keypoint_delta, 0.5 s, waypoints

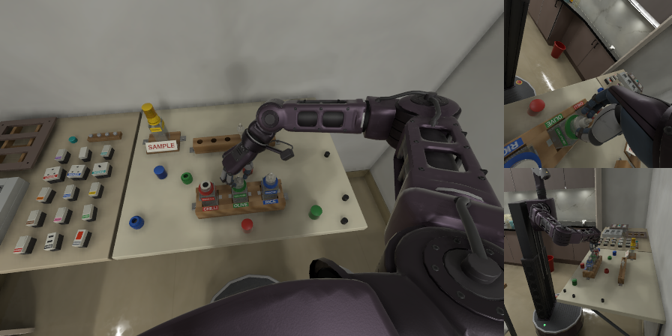R -36 510 287, -1 100 0, -87 -1 -49, 24, tips 12 21 104, 20 57 105, 6 58 105, -8 34 50, -18 34 45. Base. Head -19 58. Camera 660, 0 84 54, 100 0 0

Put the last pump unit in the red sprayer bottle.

R500454531506500498491499503t500497500i500503500m500503500r500500504l501499504 E501500
